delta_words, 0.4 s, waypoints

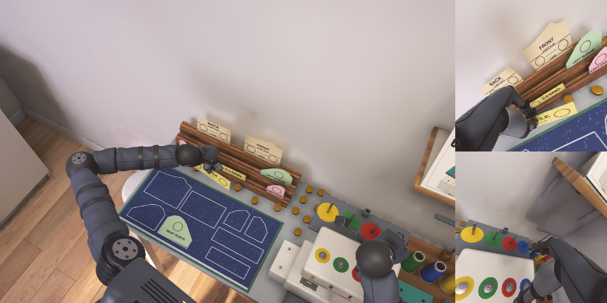R 360 977 327, 0 100 0, 80 0 61, 96, tips 15 -12 123, 21 106 124, 4 106 125, -13 107 122, -28 104 102. L -81 1202 718, 1 100 -8, -45 -7 -89, 0, tips 14 -38 124, 23 -48 125, 6 -51 125, -10 -42 57, -22 -41 52. Camera 2085, -2 83 55, 100 2 0

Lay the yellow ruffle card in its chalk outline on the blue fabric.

R right 0 L right 35 down 31 near 89 tipnear 14 tipleft 5t502483494i498505498m500506497r499499499l500499499
